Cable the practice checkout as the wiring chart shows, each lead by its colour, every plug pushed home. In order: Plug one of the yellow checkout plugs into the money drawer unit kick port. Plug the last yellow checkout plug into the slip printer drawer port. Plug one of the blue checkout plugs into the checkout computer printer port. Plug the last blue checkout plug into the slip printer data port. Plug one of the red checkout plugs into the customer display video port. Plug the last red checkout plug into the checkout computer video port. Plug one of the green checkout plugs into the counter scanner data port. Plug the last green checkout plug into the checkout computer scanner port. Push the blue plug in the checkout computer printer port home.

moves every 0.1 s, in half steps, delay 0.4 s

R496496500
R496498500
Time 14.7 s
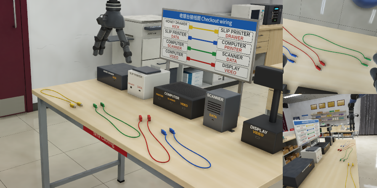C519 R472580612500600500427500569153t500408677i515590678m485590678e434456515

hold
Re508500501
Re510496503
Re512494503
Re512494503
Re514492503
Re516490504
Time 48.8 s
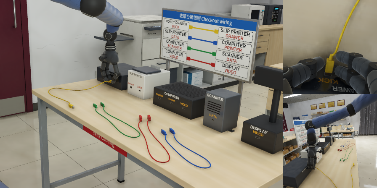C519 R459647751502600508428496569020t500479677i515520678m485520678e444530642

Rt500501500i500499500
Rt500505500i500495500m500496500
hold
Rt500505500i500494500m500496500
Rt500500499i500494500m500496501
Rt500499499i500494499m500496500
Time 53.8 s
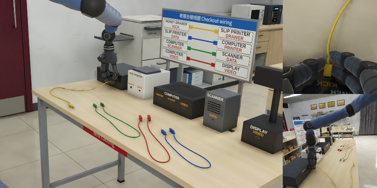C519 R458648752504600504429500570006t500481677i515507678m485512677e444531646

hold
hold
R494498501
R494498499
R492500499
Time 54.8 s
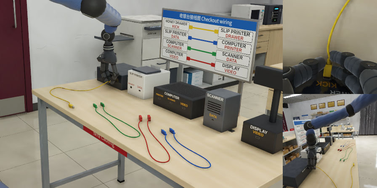C519 R458648752505600505429500570006t500481677i515507678m485512677e444531644

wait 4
R494500499
R496500502
R498500504
R499500506
R501498506e503496510
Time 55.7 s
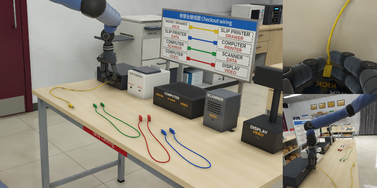C519 R458648751505600505429500570006t500482677i515507678m485512677e444531644

R503498508
R507498509
R509496511
hold
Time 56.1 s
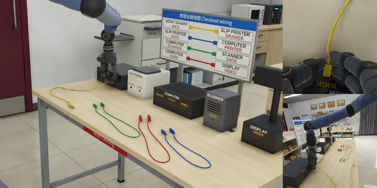C519 R458648752505600504429500570006t500481677i515507678m485512677e444531645

hold
hold
hold
hold
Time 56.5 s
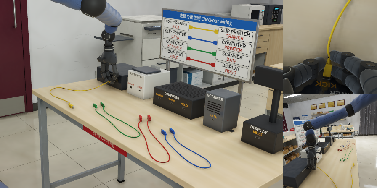C519 R458648752504600504429500570006t500482676i515507678m485512677e445531646

hold
R503498508
R505498509
R507498511
R509498511
hold
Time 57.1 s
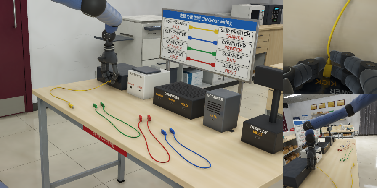C519 R459648753505600504429500570006t500482676i515507678m485512677e445530646

R509498511
hold
hold
R511498511
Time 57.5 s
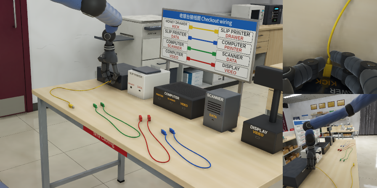C519 R459648753504600504429500570006t500482676i515508678m485512677e445531647

R513498513
hold
R515498514
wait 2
R511498511
R507498509
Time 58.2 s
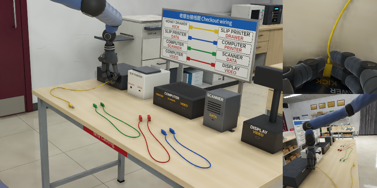C519 R459648753504600504429500570006t500482676i515508678m485512677e445531647

R503498506
R500498504
R498498502
R494498497
R492498495
R490498495
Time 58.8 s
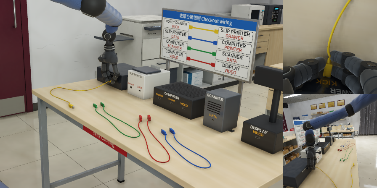C519 R459648753504600504429500570006t500482676i515508678m485512677e445531647

R490498495
R490500495
hold
hold
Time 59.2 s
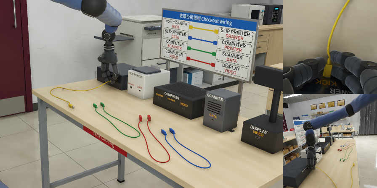C519 R459648752505600505429500570006t500482676i515508678m485512677e445531646

R494500497t500518492i500487493m500488495
R498500500t500510496i500497497m500495498
Rt500501499i500507499m500504500
Rt500498500i500511500m500507501
Ri500510501m500507501
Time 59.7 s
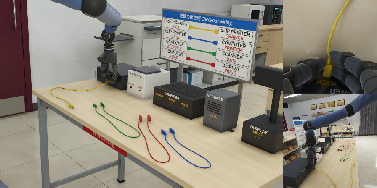C519 R458648752505600505429500570006t500482676i515508678m485512677e445530645

Rt500497501i500507501
R498496502i500502500m500502500
Rt500499500
Ri500499500m500499500
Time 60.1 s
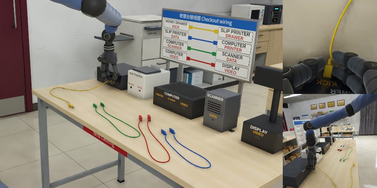C519 R458648752505600505429500570011t500481676i515514677m485516677e444531645

Rt500501500
R496496498
R492496495
hold
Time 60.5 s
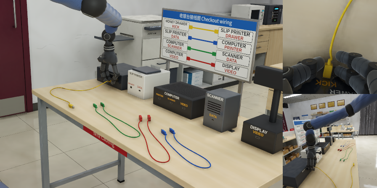C519 R458648752505600505429500570018t500479677i515519678m485519678e445531646

hold
R496498500
hold
hold
Rt500506500i500495500m500495500
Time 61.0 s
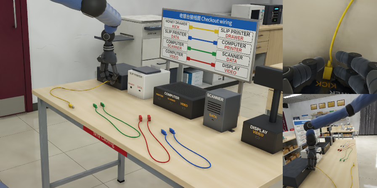C519 R458648752505600505429500570017t500480677i515519678m485519678e444531645

hold
Rt500501500i500495500m500495500
Ri500494500m500495500
Ri500495500m500499500
Ri500494499
Rt500503499i500499499m500498499
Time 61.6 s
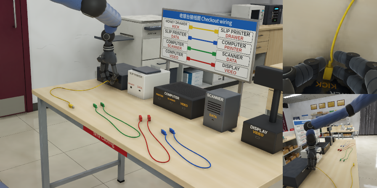C519 R458648752505600505429500570011t500483677i515515678m485516678e444531645

Rt500510496i500495497m500492497
Rt500515494i500492496m500488495
Rt500512495i500493497m500490496
hold
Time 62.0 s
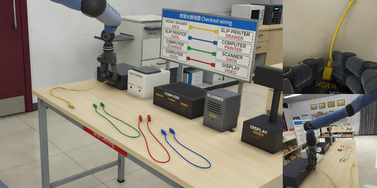C519 R458648752505600505429500570009t500481677i515510678m485515679e444531645

Rm500490496
Rt500511495m500489496
Rt500512495
Ri500494498
R498496502m500488496
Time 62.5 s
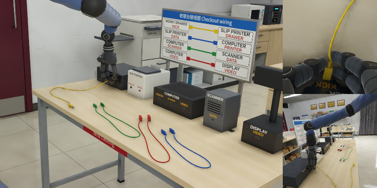C519 R458648752505600505429500570005t500483676i515507676m485514678e444531645

R502496504t500513495
R503496506i500494497
R505496507t500515494i500492497m500486495
R507496509t500517493i500491496m500485494
R509496511t500518492i500490495m500483493
hold
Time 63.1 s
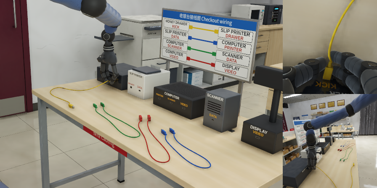C519 R458649752505600504429500570004t500484676i515507676m485514678e444531645

R509494511
hold
hold
R505494507
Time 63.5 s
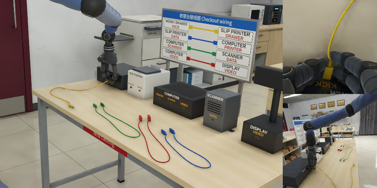C519 R458649752504600504429500570003t500484676i515506676m485514678e444531646

R502494504
R500496504
R498496502
R494496499
R492496499
hold
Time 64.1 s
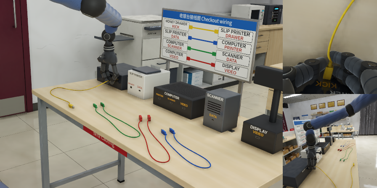C519 R458649752504600504429500570003t500484676i515506676m485514678e444531646

R494496499
hold
hold
R496496500t500516493i500493497m500486494
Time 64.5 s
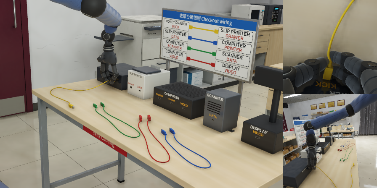C519 R458648752505600505429500570003t500484676i515505675m485513678e444531645

R498496502t500508497i500502500m500494497
Rt500498500i500511502m500503499
R496494500t500494501i500514503m500506500
R492478497t500494501i500514502m500506500
R487460491t500495500i500508501m500505500e505480490
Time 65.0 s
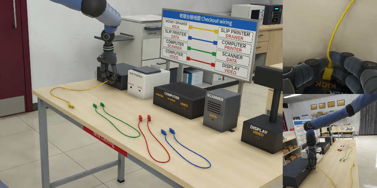C519 R458648752505600505429500570003t500484676i515505675m485513678e444531645

R476446482496500504500t500498500i500503500m500502500e513454491
R466440475493500507500e517440496
R465446472493500507500t500501500i500499500e516438500
R467460473493500505500e512450499
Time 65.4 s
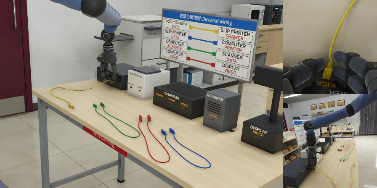C519 R457647752505600505429500570016t500480677i515518678m485518678e445530644

R479476484e506474501
R493490493498500504500
hold
hold
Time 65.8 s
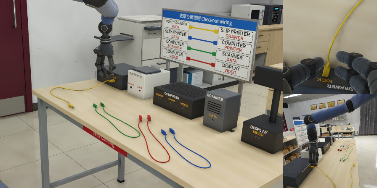C519 R452636747502600502429500570021t500478677i515521678m485521678e447519642

R476496474t500503500i500497500m500497500e502480484
R457496448498502500500t500506498i500495499m500496499e500470460
R454496435498514498500t500502500i500498500m500497500e495482449
R460498438498526498500t500507497i500495498m500495498
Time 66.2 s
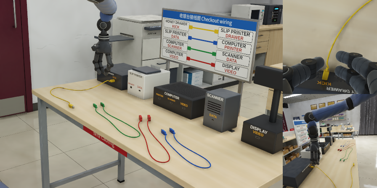C519 R449633745500600500429500570020t500478677i515520678m485521678e448515642

R465498442498534500500t500498500i500501500m500501500
R471498445498536500500t500499501m500500501
R475498443496536500500i500502501
R478498442496538500500
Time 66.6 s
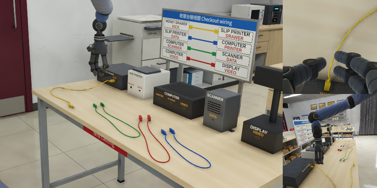C519 R443633736501600499432501573013t500482676i515517678m485518678e448511635

R480496442496538500500
R482496440496536500500
R484496438496536500500
R484498438496538500500e486488456
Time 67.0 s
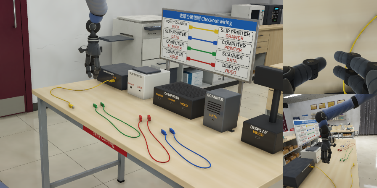C519 R437633724501600498453503588013t500482676i515517677m485517678e446511625

R484498440496538500500e486486456
R486498442496536500500
R484498440496536502500
R486496438496536502500
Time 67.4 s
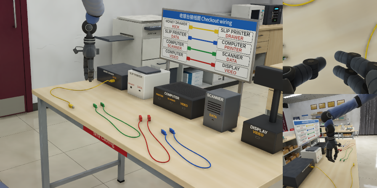C519 R434633711501600495478505598013t500482677i515517678m485517678e443510615

R486498440496536502500
R484500440496538502500
R484502440496538502500
R486502440496536502500
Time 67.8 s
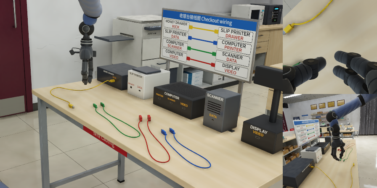C519 R431633698499600492506508600013t500482677i515517678m485517678e440507605

R484506442496536502500
R482512442496536502500
R483516444498536502500
R483522446498538502500
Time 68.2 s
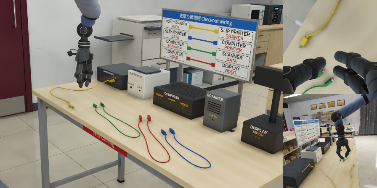C519 R428634685496599490533510594013t500482677i515517678m485517678e435504595

R483526450498536502500
R484526456498532502500
R491514473498520502500
hold
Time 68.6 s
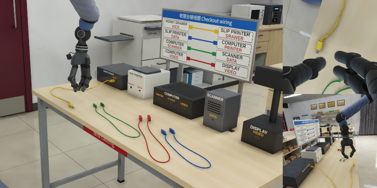C519 R425637672492599489557513581013t500482677i515517678m485517678e431502586

hold
hold
R488512515498500504500
R481528528495502506500
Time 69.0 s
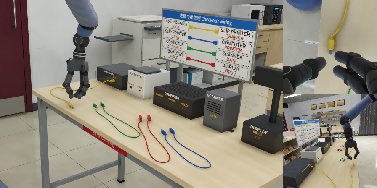C519 R423642664489599490573515566013t500482677i515517678m485517678e427500581

R481538532493502507500
R485536529493502507500
R490530517
R493522505
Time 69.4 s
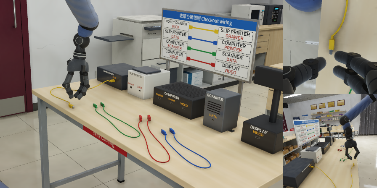C519 R422643664487599489573517566013t500482677i515517678m485517678e428501583

R494514499
R496506502
R498504502
R498504502
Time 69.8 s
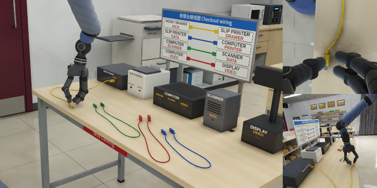C519 R419651670482597485573523564013t500482677i515517678m485517678e433509592

R498504500
hold
hold
R494502497
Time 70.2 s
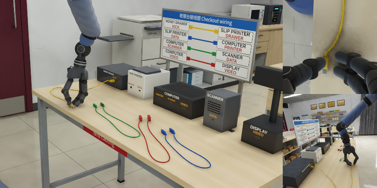C519 R419654670482597485573523564014t500482677i515517678m485517678e433510593

R489502493502500496500
R487502491505500494500t500499500
R487502491505502494500t500499501
R487502491507502493500t500499501
R487502491509500491500t500499501
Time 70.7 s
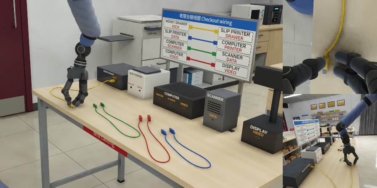C519 R419654670482597485573523564013t500482676i515517678m485517678e433510593

R489502493509500489500
R491502493509500489500
R490502495511500487500t500501500
R491502493511500487500
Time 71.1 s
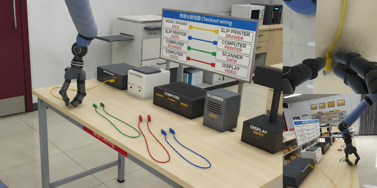C519 R417654668486598488574519564014t500481677i515517678m485517678e431508589

R490500495511500487500t500501499
R492500497511500489500t500501499
hold
R498502500504500498500m500501499
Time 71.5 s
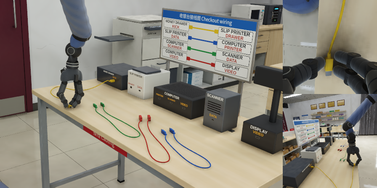C519 R415655667494600494575508565015t500480677i515517678m485517678e428506584

hold
Rt500500501m500501500
hold
R498502500500500498500t500504499i500497499m500497499
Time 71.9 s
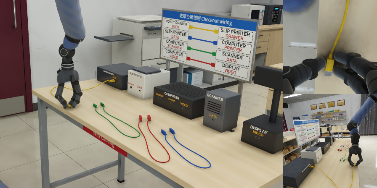C519 R414655667501600501575499566014t500481676i515517678m485517678e426503579

Rt500500501i500500501m500499500
R498502500i500500501
Rt500499501
Ri500494499m500496500
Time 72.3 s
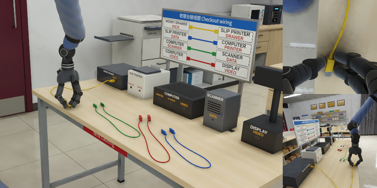C519 R415655667501600502575499566014t500481676i515517678m485518678e425503579

Rt500499500i500494499
Ri500494499m500495500
Rt500502499i500499499m500499499
Rt500510496i500494497m500494497
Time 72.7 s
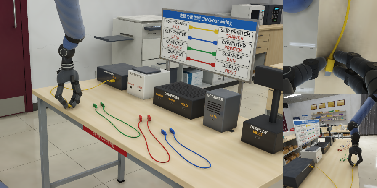C519 R414655667501600501575498566013t500482677i515517679m485517678e425503579

Rt500517494i500489495m500489495
Rt500520492i500486494m500486494
hold
hold
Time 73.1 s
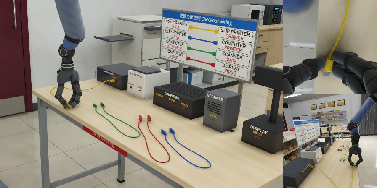C519 R415655667501600501575498566011t500481676i515513678m485514678e425503579

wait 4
R498478500
R500456500500498500500
R506442505500486498500
R513442515502472498500
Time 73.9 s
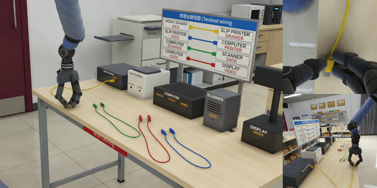C519 R414655667501600501575498566007t500484675i515512677m485514677e425503579

R528452523502464498500
R539466532502462498500
R545480537502462496500
R546488539502462496500
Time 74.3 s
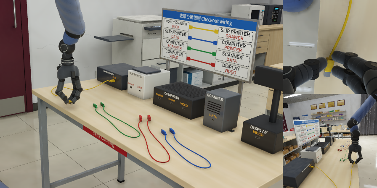C519 R415648667502600502573497569007t500484675i515512677m485514677e424500576

R547494537502462498500
R549496537502462498500
R546496539502464496500
R546496539504464496500e516504526
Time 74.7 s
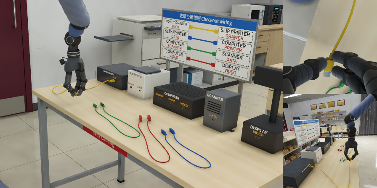C519 R423641673503600504551495586007t500484675i515512677m485514677e424498577

R546498539504462498500
R548498539504462498500
R547498537502462498500
R549498537504462498500
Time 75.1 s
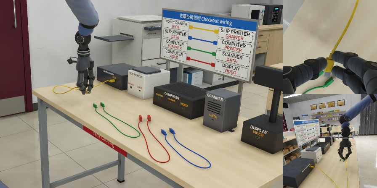C519 R434641681502600507526493596007t500484675i515512677m485514677e427501581

R548498539504464498500
R547498537504464498500
R546498539504462498500
R548498539504462498500
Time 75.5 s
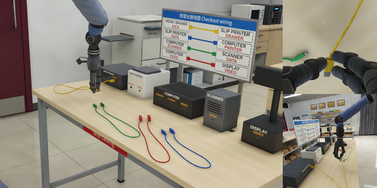C519 R444641690500600510498490600007t500484675i515512677m485514677e431502587

R548498539504464498500
R549500537502464498500
R547504537502462500500e525512557
R546506539502462500500
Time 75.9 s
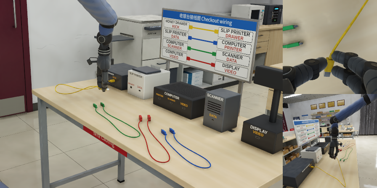C519 R455641698497599512470487595007t500484675i515512677m485514677e434505594

R548506541504462500500
R544508539502466500500
R541510534502476500500
R533510529502486498500
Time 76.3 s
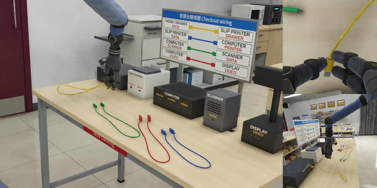C519 R466642706493599513445485582007t500484675i515512677m485514677e439508603

R518504518500494498500
hold
hold
hold
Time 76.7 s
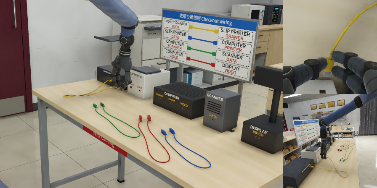C519 R476645714488598513428482567007t500484675i515512677m485514677e443511615

hold
R507498507496500496500
R515500515495498493500
R514500517493498493500
